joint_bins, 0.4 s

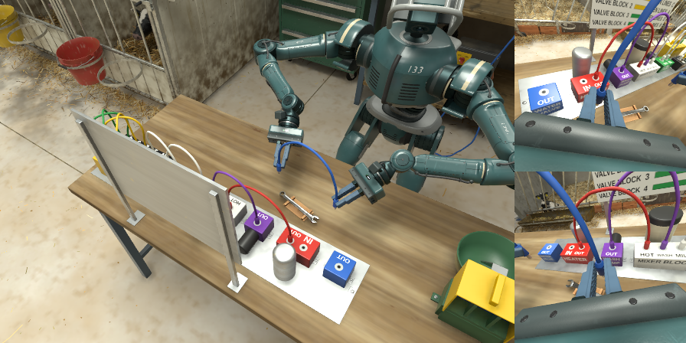R joints 84 51 -91 115 -152 41 65, 579 -114 996, 81 41 -41, 45 -89 0, 14. L joints 84 51 -91 114 -150 42 64, 578 110 995, 81 -41 -43, -46 -89 0, 14. Torso joints 351. Base. Camera 1170 412 1889, -44 -48 -76, -68 73 -6

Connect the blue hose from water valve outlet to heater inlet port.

128 128 128 127 128 127 128 0 128 127 128 127 128 128 128 0 128 92 153 158
